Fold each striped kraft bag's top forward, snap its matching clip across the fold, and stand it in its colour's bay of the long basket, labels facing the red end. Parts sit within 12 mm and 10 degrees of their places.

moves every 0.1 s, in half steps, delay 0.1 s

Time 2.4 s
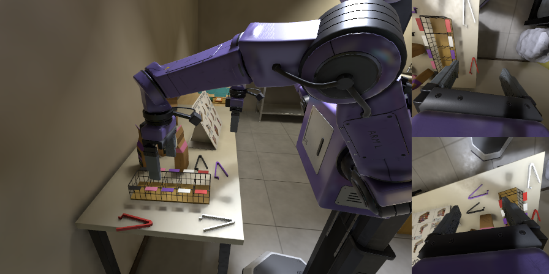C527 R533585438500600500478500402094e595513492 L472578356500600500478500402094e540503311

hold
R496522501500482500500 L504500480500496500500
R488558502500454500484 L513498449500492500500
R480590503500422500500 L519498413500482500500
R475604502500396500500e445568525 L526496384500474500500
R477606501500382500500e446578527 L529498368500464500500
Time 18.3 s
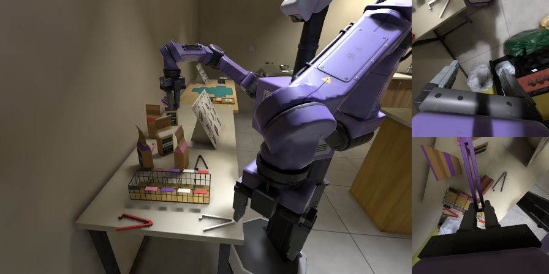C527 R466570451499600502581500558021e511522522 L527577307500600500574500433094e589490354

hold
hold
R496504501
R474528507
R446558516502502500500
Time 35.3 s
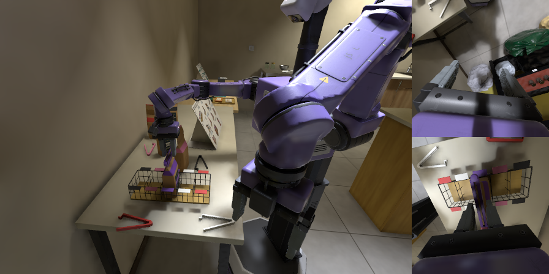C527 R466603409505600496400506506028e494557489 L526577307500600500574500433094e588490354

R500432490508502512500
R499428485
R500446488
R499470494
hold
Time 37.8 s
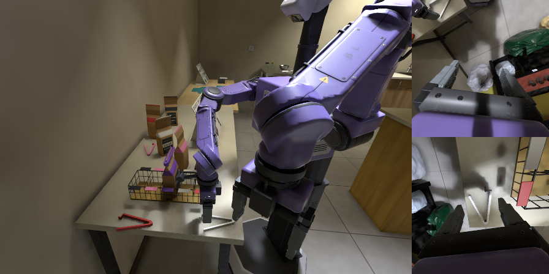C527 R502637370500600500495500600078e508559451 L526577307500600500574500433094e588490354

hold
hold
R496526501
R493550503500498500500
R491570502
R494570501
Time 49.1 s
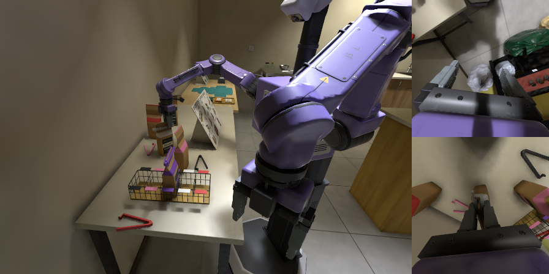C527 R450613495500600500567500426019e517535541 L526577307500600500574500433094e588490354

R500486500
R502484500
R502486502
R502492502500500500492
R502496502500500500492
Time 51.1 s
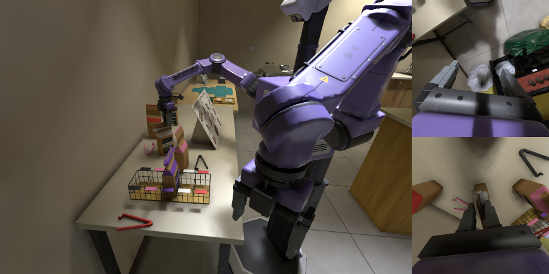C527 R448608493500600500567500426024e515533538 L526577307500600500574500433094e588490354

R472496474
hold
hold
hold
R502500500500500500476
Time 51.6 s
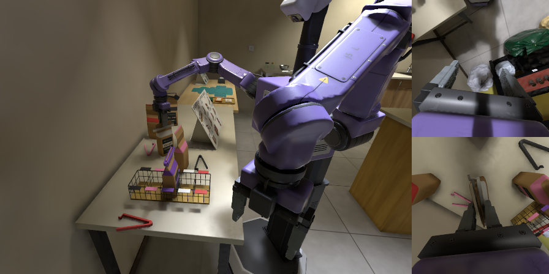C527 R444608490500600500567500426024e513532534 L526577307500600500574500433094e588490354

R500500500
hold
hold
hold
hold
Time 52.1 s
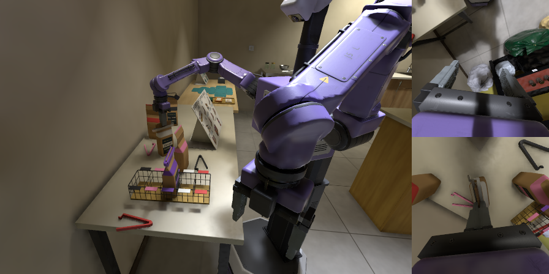C527 R444608490500600500567500426002e512532534 L526577307500600500574500433094e588490354

hold
hold
hold
hold
hold
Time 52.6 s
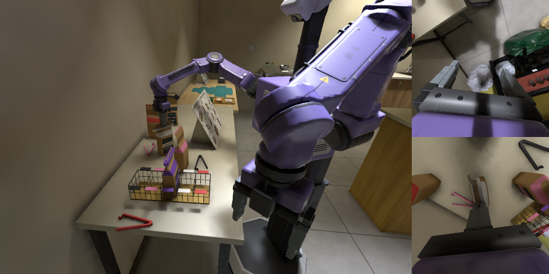C527 R444608490500600500567500426002e513532534 L526577307500600500574500433094e588490354

hold
hold
hold
hold
hold
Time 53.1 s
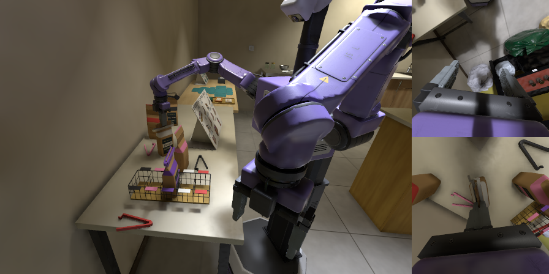C527 R444608490500600500567500426002e513532534 L526577307500600500574500433094e588490354

hold
hold
hold
hold
R502464488
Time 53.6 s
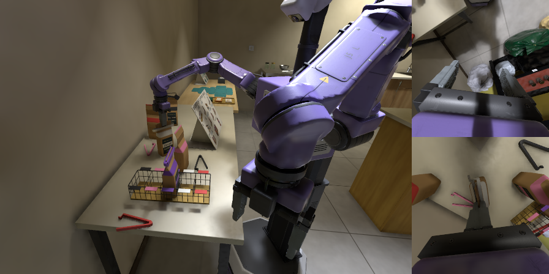C527 R444608490500600500567500426002e513532534 L526577307500600500574500433094e588490354

R505424474e508474491
R509380455500494502500e510458482
R513360442500488502500e510450471
R516350428500476502500e508444461
R517352422500466500500e503446452
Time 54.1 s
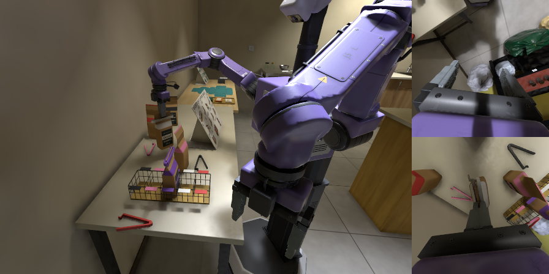C527 R446586481500600500571500430002e514524530 L526577307500600500574500433094e588490354

R519356414500454502500
R522360410500448502500
R527364403500444502500
R536370399500442502500
R547382393500444502500e504460427
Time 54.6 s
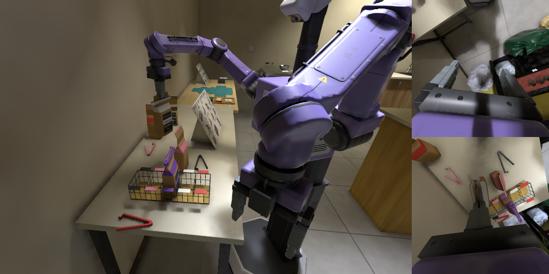C527 R451557462501600500592500460002e515513516 L526577307500600500574500433094e588490354

R558396389500448502500e508464430
R577424387500454500500e512468439
R592454385498462500500
R602492383498476500500
R602522383
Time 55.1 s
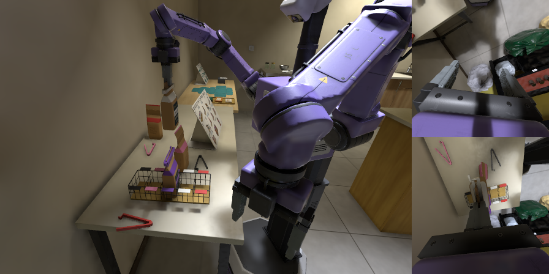C527 R468542438500600500600500492002e518506503 L526577307500600500574500433094e588490354

R592558385e503492456
R574584390e490504449
R546608399e475520442
R522616409e470528437
R502606429e468532443
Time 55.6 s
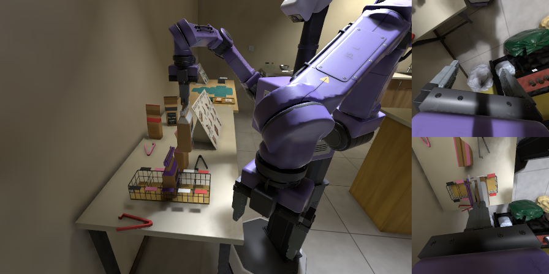C527 R482559415500600500600500493002e516507492 L526577307500600500574500433094e588490354

R494582450e474530456
R493548474
hold
hold
hold
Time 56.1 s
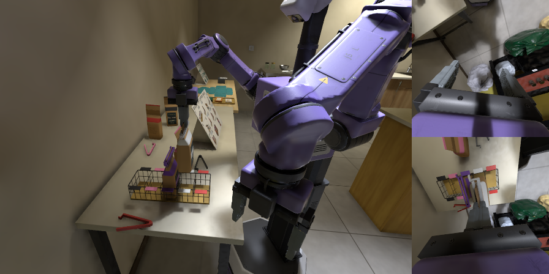C527 R482571408500600500600500493002e512510486 L526577307500600500574500433094e588490354

hold
hold
hold
R500498500
hold
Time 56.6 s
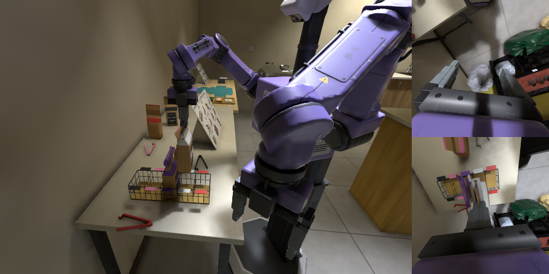C527 R482571408500600500600500493002e512511486 L526577307500600500574500433094e588490354

R502514500
R502544498
R504578499502500500500
R502602500
R502614500e473538495
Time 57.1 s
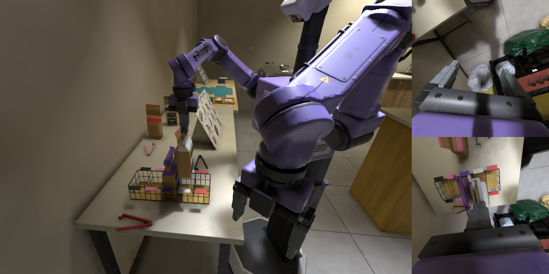C527 R482582408500600500600500493002e510513486 L526577307500600500574500433094e588490354

R500616502e469544494
R502606502
R502588502
R502564502
R502542500
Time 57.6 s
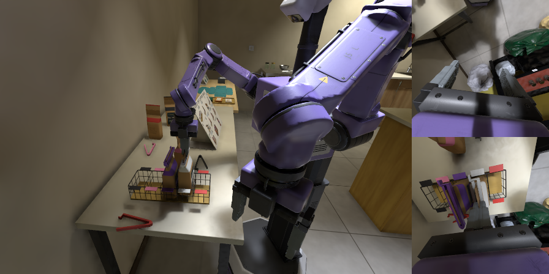C527 R482603408500600500600500493002e505521484 L526577307500600500574500433094e588490354

R502524500
hold
hold
hold
hold
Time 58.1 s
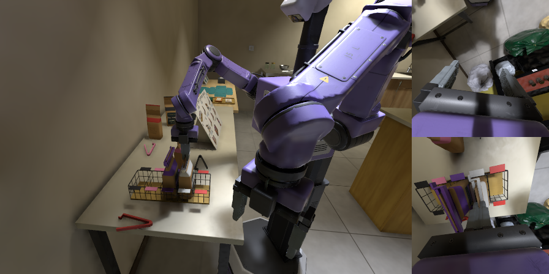C527 R482606408500600500600500493002e504522483 L526577307500600500574500433094e588490354

hold
R500498500
hold
hold
hold
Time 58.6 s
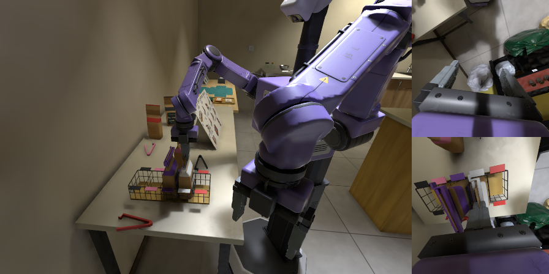C527 R482606408500600500600500493002e505522483 L526577307500600500574500433094e588490354

hold
R500500500500500500523
hold
hold
hold
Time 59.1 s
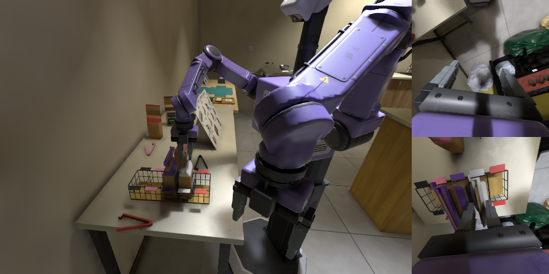C527 R482606408500600500600500493025e504522483 L526577307500600500574500433094e588490354

R500510500
R500526500500500498500
R502532500
R502524500498500498500
hold
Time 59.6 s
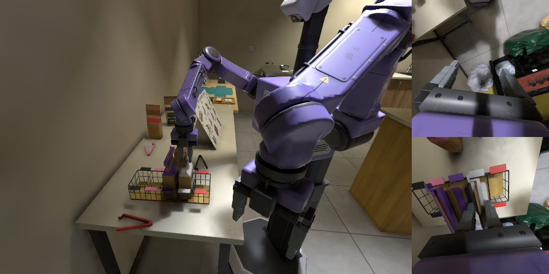C527 R482610408501600500600499493025e504524482 L526577307500600500574500433094e588490354

R500502500
hold
R500500500500500500474
R500500500
hold
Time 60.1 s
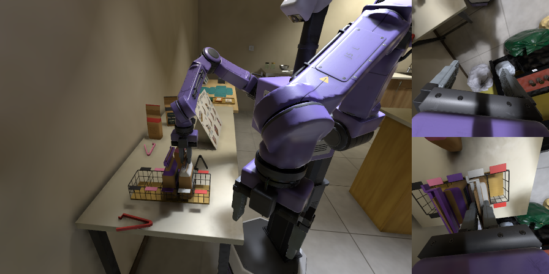C527 R482610408501600500600499493016e503524482 L526577307500600500574500433094e588490354

hold
R500498500
R500486500498500498500
R500474500495500495500
R500464500493500493500
R502464500493500493500
R502474500
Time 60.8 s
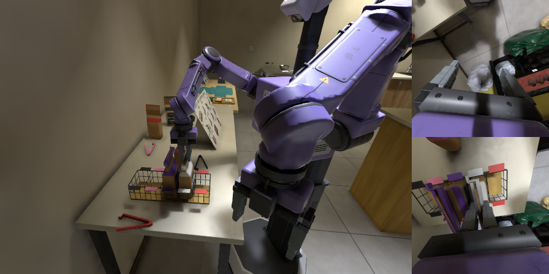C527 R482606408504600497600496493016e504523485 L526577307500600500574500433094e588490354

hold
hold
hold
hold
R500500500500500500512
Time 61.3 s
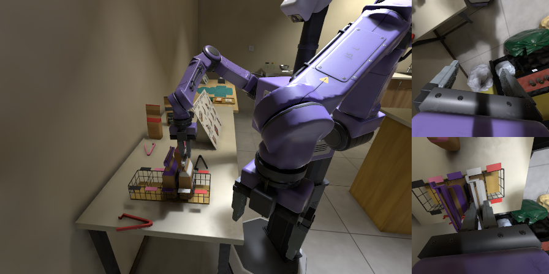C527 R482604408506600496600494493016e504522486 L526577307500600500574500433094e588490354

hold
R500496500
R500474500505500507500
R500448500508500512522e518472493
R500430500508500512500
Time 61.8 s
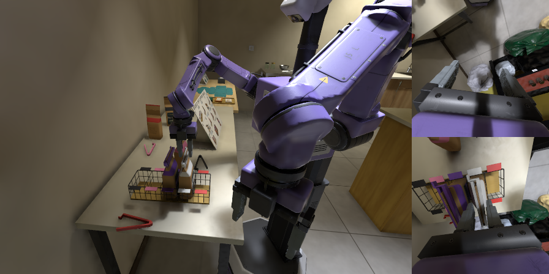C527 R482600408503600498600497493050e505520485 L526577307500600500574500433094e588490354

R502430500
R500452500
hold
R498494502
hold
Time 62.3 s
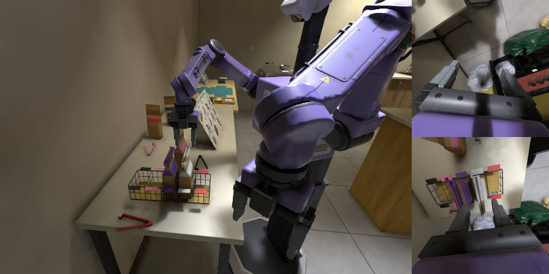C527 R482591408500600500600500493050e508516485 L526577307500600500574500433094e588490354

hold
R516508534500528500500
R530518565500558500528
R548524589500592500500e538450565
R559524593500610500500e550444559
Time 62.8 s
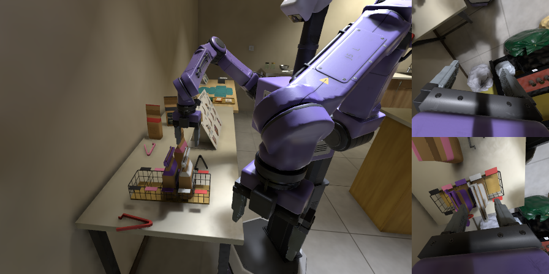C527 R486593416499600500594500467078e511511492 L526577307500600500574500433094e588490354

R565528586500622500500e559440544
R563532575500626498500e564440525
R557540564500628498500e564446504
R548548558500626498500e562454488
R538554554500622498500e554462474
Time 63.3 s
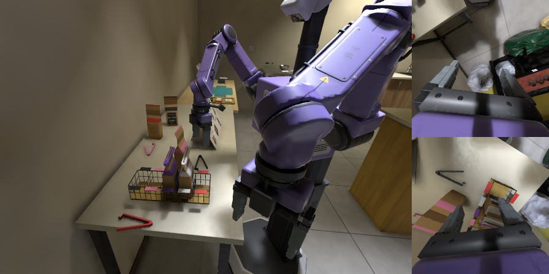C527 R498601432500600500530500405078e524499497 L526577307500600500574500433094e588490354

R531560551500620500500e548468461
R519566549500620500500e537478448
R509572549500622500500e524488438
R495578548500624500500e511500431
R488582549500626500500e496512426
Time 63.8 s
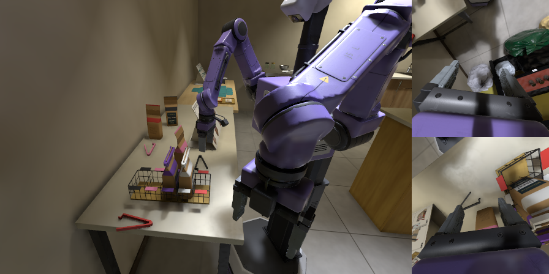C527 R502616442500600500443500418078e532495486 L526577307500600500574500433094e588490354

R480590551500624500500e480526427
R476594552500618500500e464538432
R474586548500598502500e457544447
R478572539500572502500
R487544524500540502500
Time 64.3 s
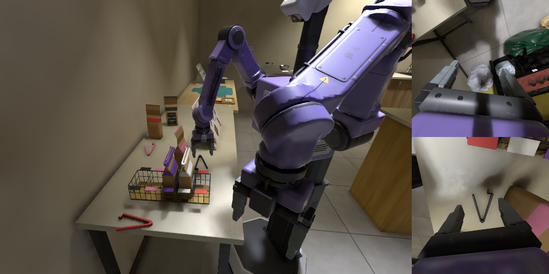C527 R497634453500600500401500485078e525502473 L526577307500600500574500433094e588490354

R494522511
hold
R500500500502500500500
hold
hold
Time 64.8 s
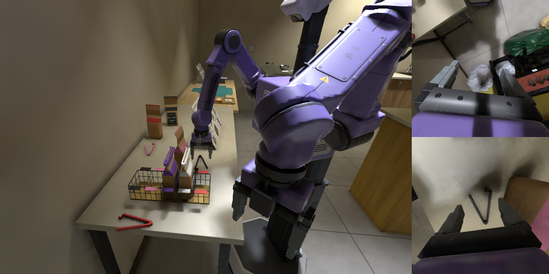C527 R496637454500600500400500493078e523504471 L526577307500600500574500433094e588490354

R501526496
R499550494
R501570494
R499570494
R499560496
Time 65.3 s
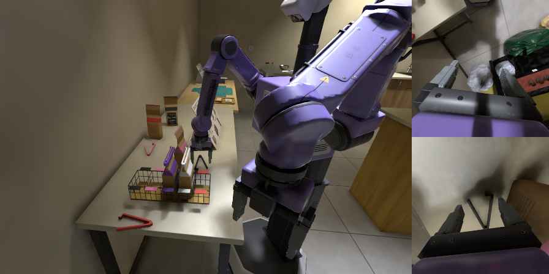C527 R496647453500600501400500492078e518512466 L526577307500600500574500433094e588490354

R498548498
R500528500
hold
hold
hold
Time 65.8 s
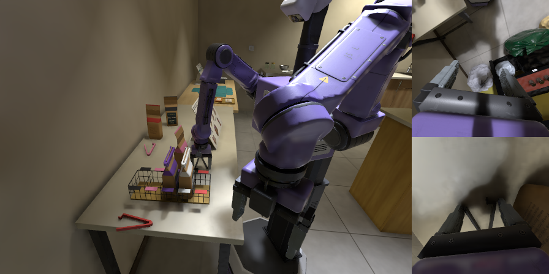C527 R496653453500600501400500492078e514517464 L526577307500600500574500433094e588490354

R500500500498500500460
hold
hold
hold
hold
hold
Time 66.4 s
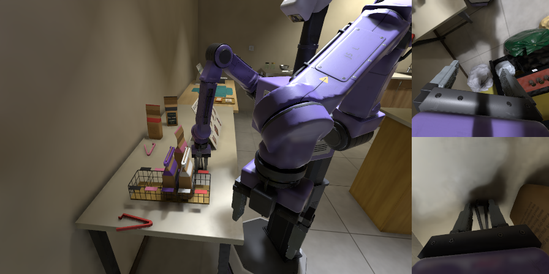C527 R496653453500600500400500492038e514517465 L526577307500600500574500433094e588490354

hold
hold
R500500500500500500497
hold
hold
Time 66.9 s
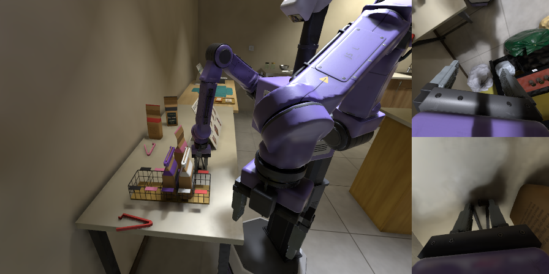C527 R496653453500600500400500492035e514517465 L526577307500600500574500433094e588490354

R502500500500500500497
hold
R500500500500500500497
hold
R500500500500500500497
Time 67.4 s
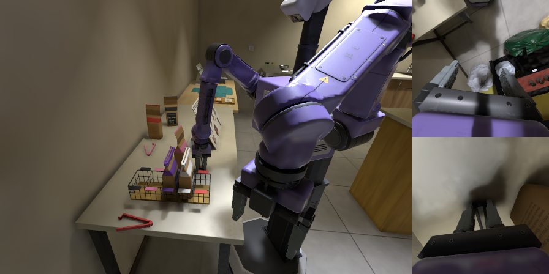C527 R496653453500600500400500492029e514517465 L526577307500600500574500433094e588490354

hold
R500500500500500500497
hold
R500500500500500500497
hold
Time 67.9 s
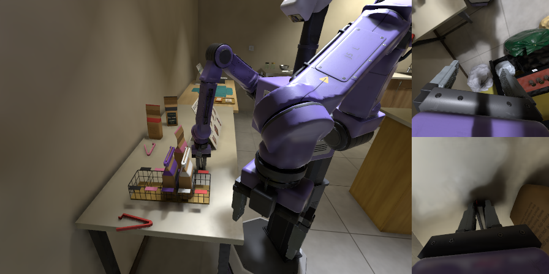C527 R496653453500600500400500492021e514517464 L526577307500600500574500433094e588490354

R500500500500500500497
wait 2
R505484497500498500500
R513452488502492500500
R518412479502486500500
R519374475502480500500e580406538
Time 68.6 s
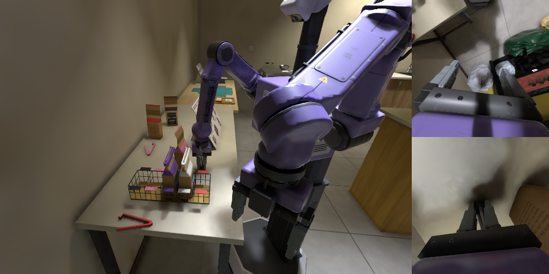C527 R498647451500600500401500489021e519511465 L526577307500600500574500433094e588490354

R514352482500474500500
R501340494500468500500
R485342513502464500500
R467346532502462498500
R449356551502460498500e552462620
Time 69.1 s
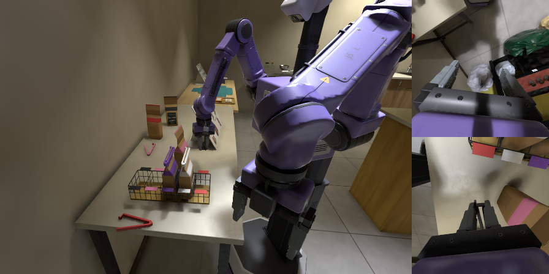C527 R497614451498600501406499467021e538492482 L526577307500600500574500433094e588490354

R432368568502458498500e533482623
R418384584502456498500
R408398594502454500500
R402410603502454500500
R398418606504452501500e482526584
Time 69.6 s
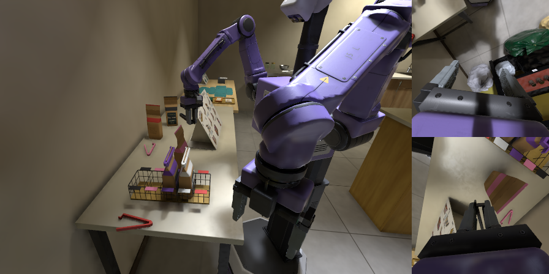C527 R480589467498600500421499438021e542491507 L526577307500600500574500433094e588490354

R397426610504452501500e473532576
R395430610504450501500e466538569
R393434611504450501500e460540557
R392436613504450501500e454544548
R392446613502454502500
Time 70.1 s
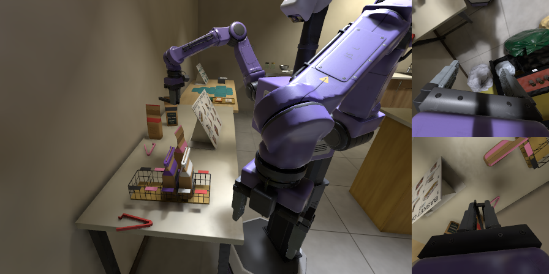C527 R458573490497600501449500414021e535499521 L526577307500600500574500433094e588490354

R393462611502456502500
R409484611502458502500
R442510611504462503500
R483526619502464502500e500546563
R521532632502464502500e534546588
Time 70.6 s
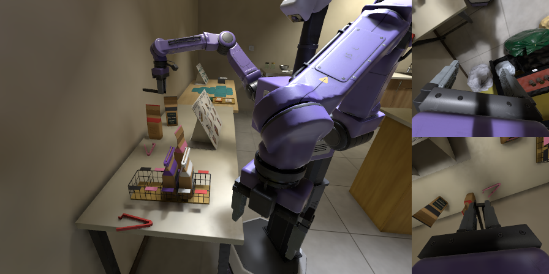C527 R442570513496600501477500403021e526509528 L526577307500600500574500433094e588490354

R542528628502466502500e549544591
R543522602502474500500e547534572
R535518570502480498500e536510536
R529514549500486498500e525450466
R526508546502488500500e521426435
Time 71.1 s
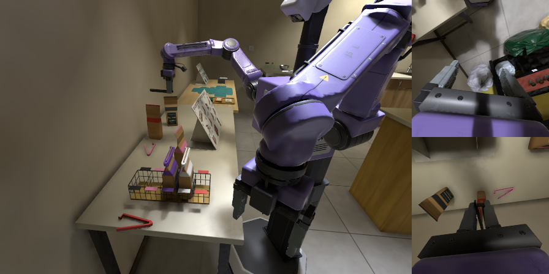C527 R449576534496600499497499400021e535513541 L526577307500600500574500433094e588490354

R525502550502490502500e516428430
R536504568502488502500e513448442
R554514598500482500500e514456448
R571518628500480500500e514466458
R578518642500480500500e513478476
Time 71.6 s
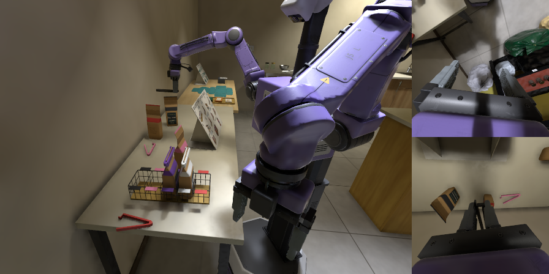C527 R458578550495600499508500400021e539501528 L526577307500600500574500433094e588490354

R582516642e506492491
R582516642502492500500e494502499
R580516642e481512502
R576512643e467522510
R564506631e462530515
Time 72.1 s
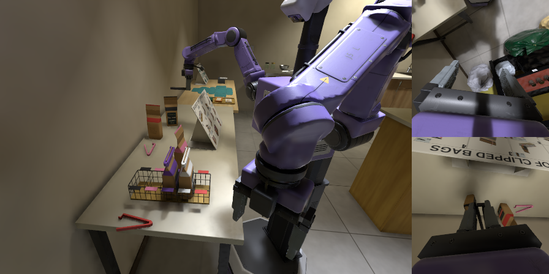C527 R475581581494600499514500401021e537502527 L526577307500600500574500433094e588490354

R546498607e462532517
R527494570e469526512
R512494535
hold
hold
